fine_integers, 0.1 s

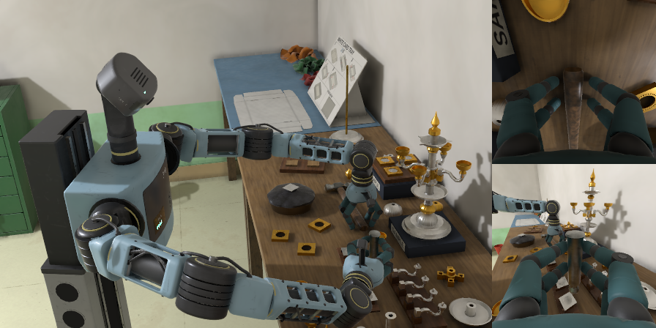R 615 -41 185, 26 96 -4, 97 -26 3, 14, tips 18 -14 131, 19 17 130, -19 16 130, -19 -15 130. L 603 344 16, -2 5 -100, -96 -28 0, 41, tips 18 29 131, 19 -29 131, -19 -29 131, -19 29 131. Base. Camera 528 -1170 967, -15 88 -45, 99 13 -6
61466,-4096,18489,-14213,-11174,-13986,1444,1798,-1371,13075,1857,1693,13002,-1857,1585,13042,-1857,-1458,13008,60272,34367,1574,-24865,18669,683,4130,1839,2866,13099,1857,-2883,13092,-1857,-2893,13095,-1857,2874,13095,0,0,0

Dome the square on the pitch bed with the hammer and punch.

61466,-4092,18527,-14211,-11172,-13985,0,1779,1537,11473,1957,-2501,10003,-1757,-2725,9737,-1757,2736,9708,60242,34438,1496,-24859,18662,686,4007,1841,2655,13093,1857,-2645,13093,-1857,-2650,13093,-1857,2630,13094,-7,0,0
